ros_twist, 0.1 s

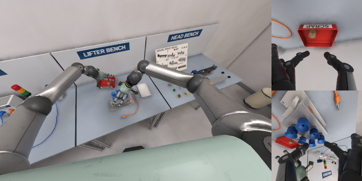R 547 52 180, 12 51 -85, -95 30 4, 42, tips 0 -32 144, 23 94 136, 0 28 146, -23 94 136. L 781 204 148, 54 -9 -83, 16 99 0, 40, tips 0 30 145, 23 -102 129, 0 -28 146, -23 -98 134. Base. Camera 131 -11 756, 60 -9 -79, -15 -99 0

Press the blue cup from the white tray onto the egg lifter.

right_twist: {linear: {x: -0.199, y: -0.040, z: -0.044}, angular: {x: 0.20, y: -0.07, z: 0.40}}
right_gripper: {position: 0.042}
right_thumb: {thumb_x: 0.000, thumb_y: 0.017, thumb_z: -0.001}
right_index: {index_x: 0.000, index_y: 0.000, index_z: 0.000}
right_middle: {middle_x: 0.000, middle_y: 0.000, middle_z: 0.000}
right_ring: {ring_x: 0.000, ring_y: 0.000, ring_z: 0.000}
left_twist: {linear: {x: 0.000, y: 0.000, z: 0.000}, angular: {x: 0.00, y: 0.00, z: 0.00}}
left_gripper: {position: 0.040}
left_thumb: {thumb_x: 0.000, thumb_y: 0.000, thumb_z: 0.000}
left_index: {index_x: 0.000, index_y: 0.000, index_z: 0.000}
left_middle: {middle_x: 0.000, middle_y: 0.000, middle_z: 0.000}
left_ring: {ring_x: 0.000, ring_y: 0.000, ring_z: 0.000}
cmd_vel: {linear: {x: 0.000, y: 0.000}, angular: {z: 0.00}}
